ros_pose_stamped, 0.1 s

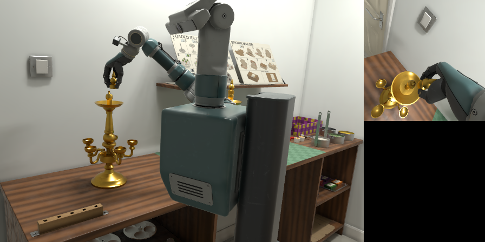R 608 -275 417, 2 2 -100, 100 -1 2, 22, tips 16 30 124, 24 67 125, 6 67 125, -10 42 56, -22 42 51. Base. Camera -235 632 534, 48 -85 -21, -86 -50 5
pose: {position: {x: 0.6078, y: -0.2754, z: 0.4165}, orientation: {x: -0.710, y: -0.704, z: -0.015, w: 0.003}}
gripper: {position: 0.0221}
thumb: {thumb_x: 0.0156, thumb_y: 0.0300, thumb_z: 0.1237}
index: {index_x: 0.0238, index_y: 0.0669, index_z: 0.1249}
middle: {middle_x: 0.0064, middle_y: 0.0674, middle_z: 0.1246}
ring: {ring_x: -0.0105, ring_y: 0.0424, ring_z: 0.0560}
little: {little_x: -0.0218, little_y: 0.0417, little_z: 0.0511}
base: {forward: 0.0000, left: 0.0000, turn_left: 0.000}

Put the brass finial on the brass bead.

pose: {position: {x: 0.6083, y: -0.2603, z: 0.4157}, orientation: {x: -0.709, y: -0.705, z: -0.015, w: 0.002}}
gripper: {position: 0.0072}
thumb: {thumb_x: 0.0174, thumb_y: 0.0495, thumb_z: 0.1170}
index: {index_x: 0.0222, index_y: 0.0562, index_z: 0.1220}
middle: {middle_x: 0.0061, middle_y: 0.0582, middle_z: 0.1213}
ring: {ring_x: -0.0107, ring_y: 0.0427, ring_z: 0.0557}
little: {little_x: -0.0212, little_y: 0.0411, little_z: 0.0517}
